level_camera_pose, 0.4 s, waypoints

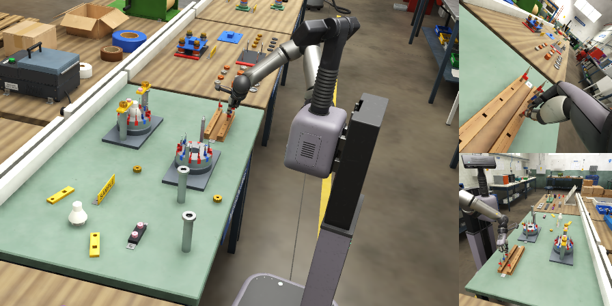R 103 926 1906, -22 97 4, 20 0 98, 0, tips 12 32 105, 14 45 106, 6 37 62, -9 34 55. Base. Camera 1000, 6 51 86, 99 -11 0
R526732727478597504520500598000t500500500i500500500m500500500r500500500 B500500500

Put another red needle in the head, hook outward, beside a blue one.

R526727726478597504518500598000t500501499i501498500m500500499
